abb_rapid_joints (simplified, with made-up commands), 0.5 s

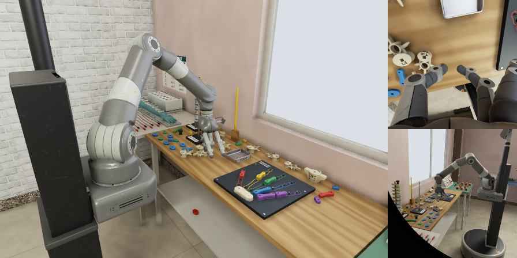R joints -48 47 -33 93 7 61 97, 593 214 74, -3 -11 -99, -28 -95 12, 21, tips 0 -23 176, 30 125 157, 0 21 178, -30 125 157. Torso joints 709. Base. Camera -127 -684 644, 53 76 -37, 82 -58 0
MoveAbsJ [-48.1,46.8,-33.4,93.0,7.0,61.1,97.1], v10, fine, tool0;
g_MoveTo 20.7;
Set_thumb [0.0,-23.2,176.4];
Set_index [30.3,124.8,157.0];
Set_middle [0.0,20.8,178.4];
Set_ring [-30.3,124.7,157.0];
Set_torso [709.4];
Set_base [0.0,0.0,0.0];

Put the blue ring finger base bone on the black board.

MoveAbsJ [-55.1,55.3,-32.4,77.2,5.9,70.9,107.9], v300, fine, tool0;
g_MoveTo 21.1;
Set_thumb [0.0,-24.0,176.3];
Set_index [30.3,124.7,157.2];
Set_middle [0.0,21.2,178.5];
Set_ring [-30.3,124.7,157.2];
